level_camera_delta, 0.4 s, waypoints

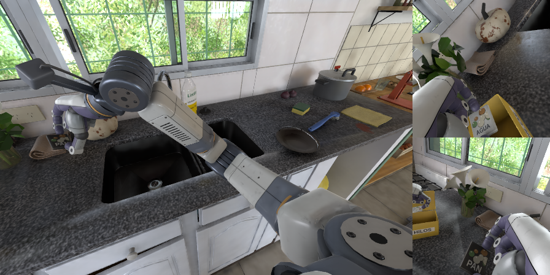R -298 225 277, -49 83 -24, -71 -23 67, 22, tips 16 20 107, 17 70 107, 6 45 63, -10 43 56, -22 42 51. L -680 361 209, 2 98 19, -12 19 -98, 22, tips 16 -21 107, 17 -71 108, 6 -45 63, -10 -43 56, -22 -42 51. Base. Camera 485, 0 61 79, 100 0 0

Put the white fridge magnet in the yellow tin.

R500500500500500500485t500508496i501490497m500500500r500499500l500500500 L502522511500501500485t501491497i501510496m500500500r500500500l501500500 B500500500
